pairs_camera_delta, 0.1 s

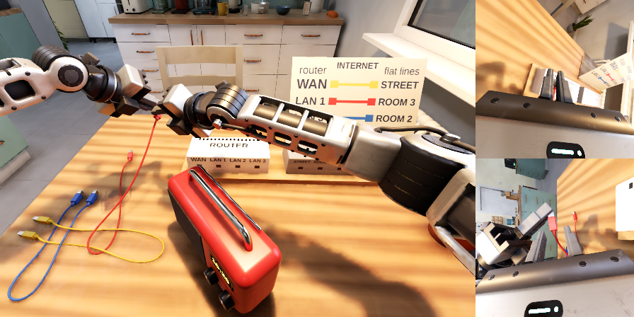R -170 -97 514, -74 -5 67, 55 51 66, 34. L -204 -132 552, 41 7 91, 82 -46 -34, 7. Base. Camera 1224, 0 -76 -65

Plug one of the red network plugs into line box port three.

R: position x=-16 y=-2 z=+13 rotation rx=-0.3 ry=+0.4 rz=+0.3 | L: position x=+0 y=+0 z=+0 grip=-6 | base forward=+0 left=+0 turn_left=+0.0
